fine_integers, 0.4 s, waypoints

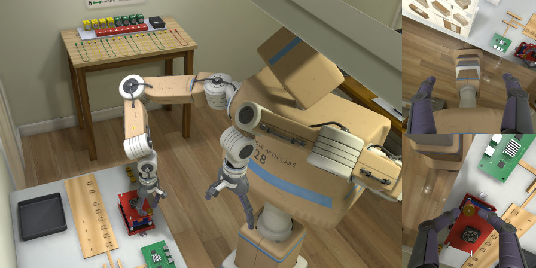R 252 -384 923, -1 0 -100, 100 2 -1, 33, tips 0 -25 146, 0 25 147. L 283 -21 1233, 0 0 -100, 0 -100 0, 126, tips 0 75 146, 0 -74 147. Base. Camera 925 390 2095, -60 -50 -62, -66 75 5
25229,-38360,92307,-21999,-22389,72,3336,0,-2519,14614,0,2477,14671,28327,-2108,123291,-31390,0,28,12610,0,7455,14602,0,-7401,14657,0,0,0

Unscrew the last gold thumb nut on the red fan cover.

25188,-38380,91472,-21972,-22416,36,3364,0,-2510,14614,0,2485,14670,28365,-2070,123278,-31396,4,21,12610,0,7455,14602,0,-7401,14657,-3,0,-1
